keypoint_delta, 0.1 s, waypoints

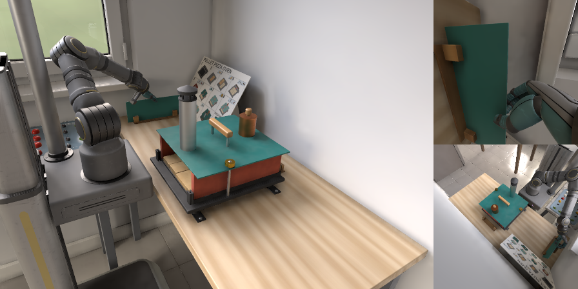R -281 500 1345, 59 71 39, -55 0 84, 13, tips 13 28 104, 18 53 105, 3 53 105. Base. Camera 601, 2 48 88, 100 -4 0

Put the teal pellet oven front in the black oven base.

R500499502501500496496500504t500499500i500500500m500501500 B500501500
